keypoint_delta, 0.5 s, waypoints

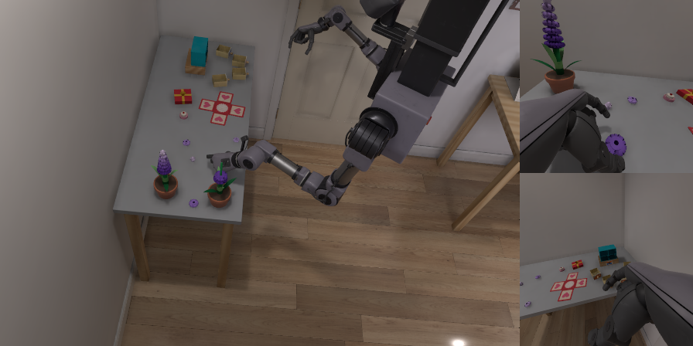R 328 1292 1658, -27 77 -58, -86 8 50, 45, tips 15 5 124, 24 87 126, 5 44 74, -11 40 66, -27 37 59. L 0 1484 1150, -11 77 63, 97 -6 24, 44, tips 15 -6 125, 24 -87 126, 5 -43 74, -11 -40 66, -27 -38 59. Base. Camera 2296, 9 80 59, 99 -11 0

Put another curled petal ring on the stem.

R500500500496500502504500498t500499500i500500500m500500499r500500500l500500500 L498537513492501497507500501t500497500i499509500m500500500r500500500l500500500 B500500500
